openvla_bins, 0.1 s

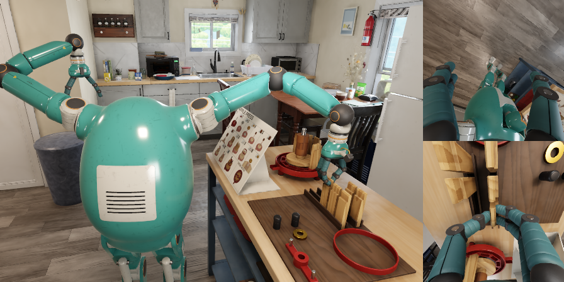R 414 135 957, -1 93 37, -98 7 -20, 4, tips 0 -11 145, 12 10 146, -12 9 146. L -593 -208 1265, 0 93 36, 76 -23 61, 126, tips 0 75 145, 12 -74 147, -12 -74 147. Base. Camera 605, 1 -93 -36

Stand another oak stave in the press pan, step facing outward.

128 121 126 128 129 128 0 128 128 128 128 128 128 128 128 128 128 128 128 128 128 128 255 128 128 128 128 128 128 128 128 128 128 128 128
